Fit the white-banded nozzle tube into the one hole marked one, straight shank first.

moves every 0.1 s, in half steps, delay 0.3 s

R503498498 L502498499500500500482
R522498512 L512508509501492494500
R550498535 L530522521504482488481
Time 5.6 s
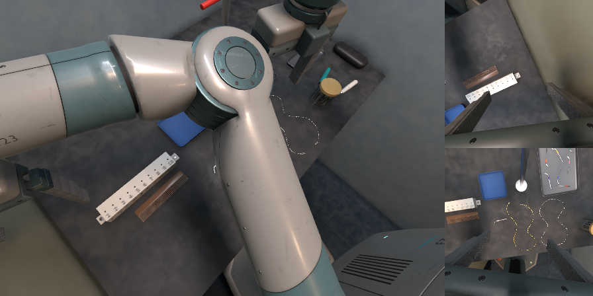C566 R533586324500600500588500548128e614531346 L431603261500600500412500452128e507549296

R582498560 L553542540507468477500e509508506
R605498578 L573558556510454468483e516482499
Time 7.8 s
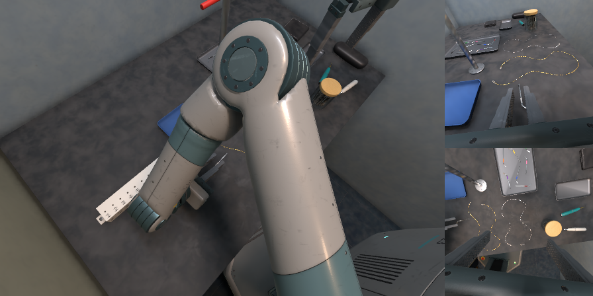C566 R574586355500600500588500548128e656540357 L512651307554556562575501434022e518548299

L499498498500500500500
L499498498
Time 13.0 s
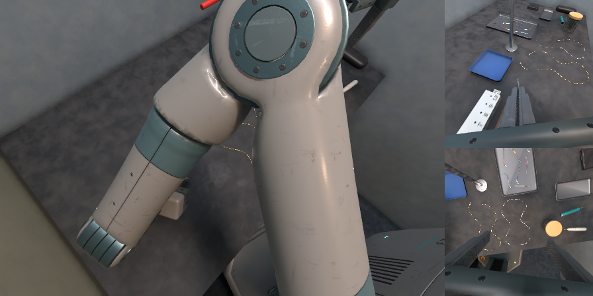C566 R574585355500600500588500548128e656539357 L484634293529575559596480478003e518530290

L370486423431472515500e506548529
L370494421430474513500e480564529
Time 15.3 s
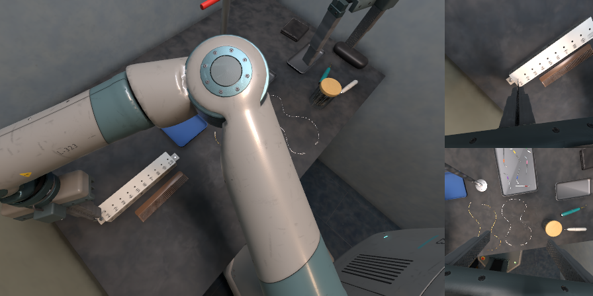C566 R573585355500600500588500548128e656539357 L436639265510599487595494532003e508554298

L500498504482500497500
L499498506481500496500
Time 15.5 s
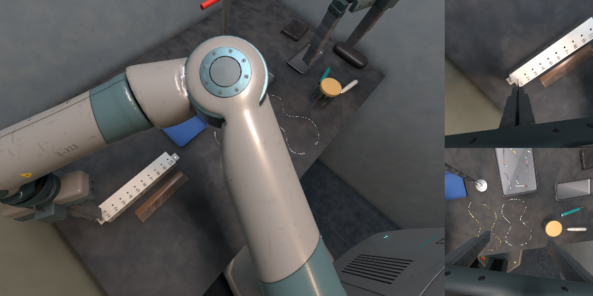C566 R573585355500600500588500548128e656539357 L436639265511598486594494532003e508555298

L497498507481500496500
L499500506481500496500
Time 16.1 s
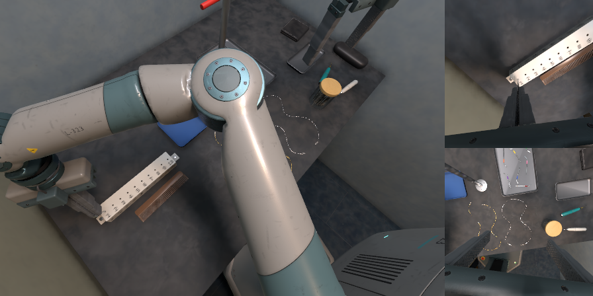C566 R573585355500600500588500548128e656539357 L436639266514595472594496533003e509561300

L499502506482500497500
L499502506481500496500
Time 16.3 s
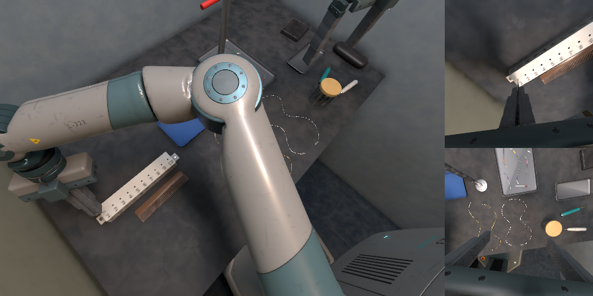C566 R574585355500600500588500548128e656539357 L436639267515592465594497533003e509565301

L499504506483500496500
L500506504483500496500
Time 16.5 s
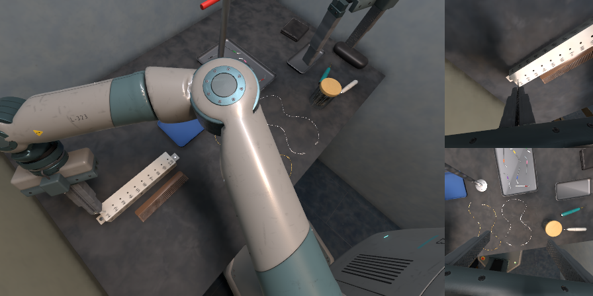C566 R573585355500600500588500548128e656539357 L435640268516591461594498533003e509566301

L500506504486500497500
L501508502489500497500
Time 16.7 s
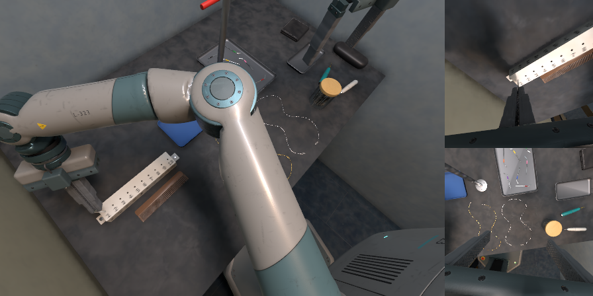C566 R574585355500600500588500548128e656539357 L435640268517588455594499533003e508569302

L500510500
L501512497e492508498
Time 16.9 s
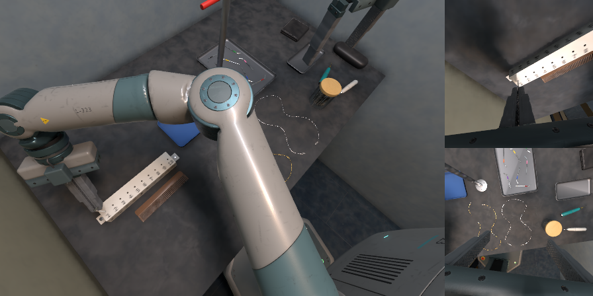C566 R573585355500600500588500548128e656539357 L435640269518585451594500534003e508572302

L501514497
L501512497
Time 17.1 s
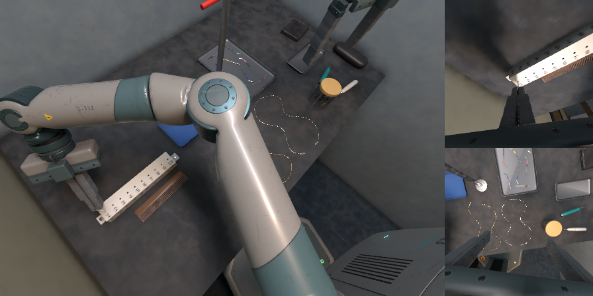C566 R574585355500600500588500548128e656539357 L435641269518583448594500533003e507574302

L502512499
L502510499
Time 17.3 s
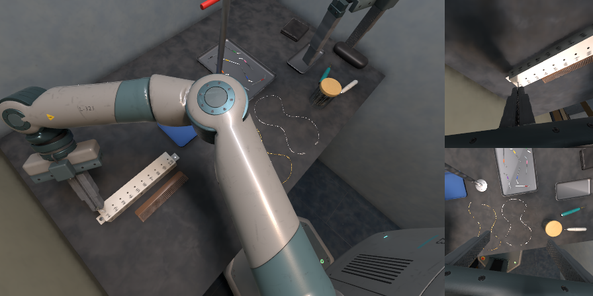C566 R573585355500600500588500548128e656539357 L435642269519583447594500534003e507575302

L502508499
L502506499
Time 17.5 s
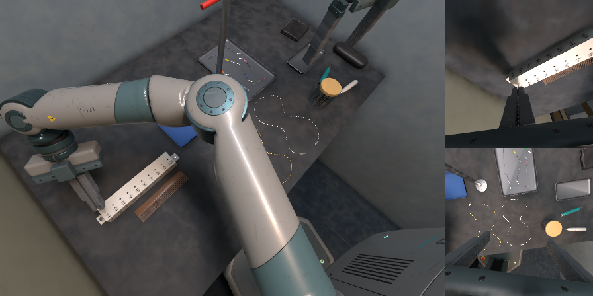C566 R574585355500600500588500548128e656539357 L435644269519583447594500534003e507575302

L499504498
L499504498
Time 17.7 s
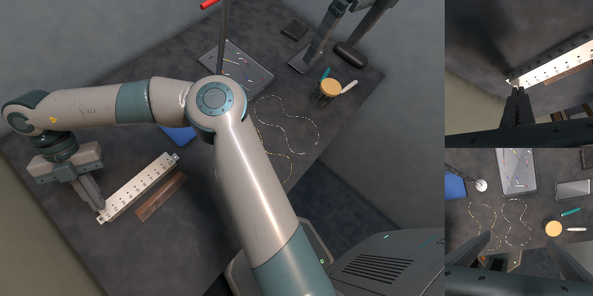C566 R574585355500600500588500548128e656539357 L435645269519583447594500534003e507576302

L499506498
L501508497
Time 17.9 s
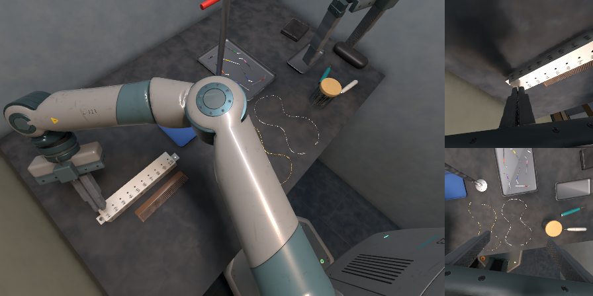C566 R574585355500600500588500548128e656539357 L435645269519583447594500534003e507576302

L501510497
L501500497
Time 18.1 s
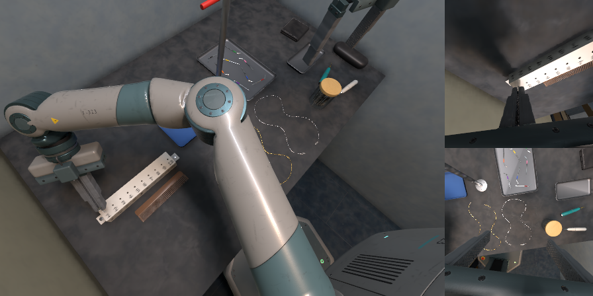C566 R574585355500600500588500548128e656539357 L435645269519582447594500534003e506577302

hold
hold
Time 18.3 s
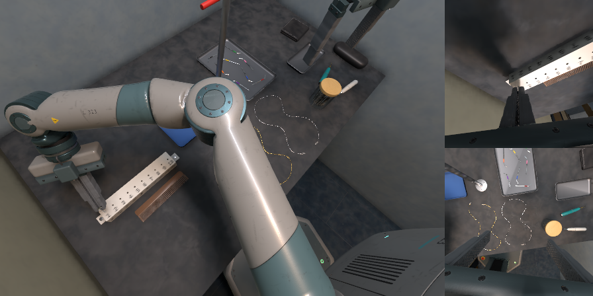C566 R574585355500600500588500548128e656539357 L435645269519582446594500534003e506577302

hold
hold
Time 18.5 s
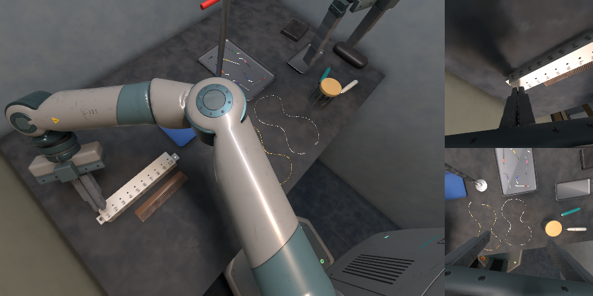C566 R574586355500600500588500548128e656539357 L435645269519582446594500533003e506577302

hold
L502500499502500499527
hold
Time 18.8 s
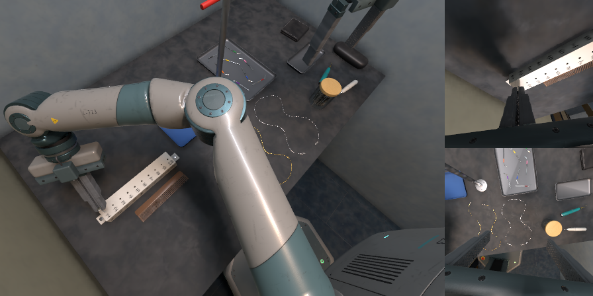C566 R574585355500600500588500548128e656539357 L435645269519583447594500534003e506577302

hold
hold
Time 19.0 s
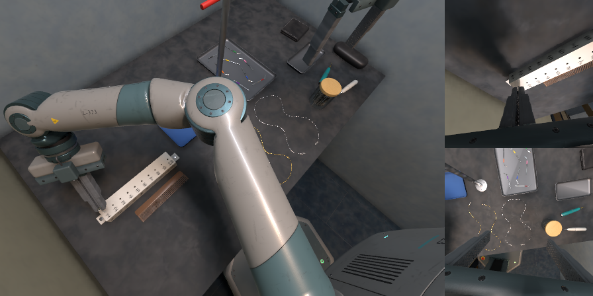C566 R574585355500600500588500548128e656539357 L435645269519583447594500534003e506577302

L500490500
L498478504
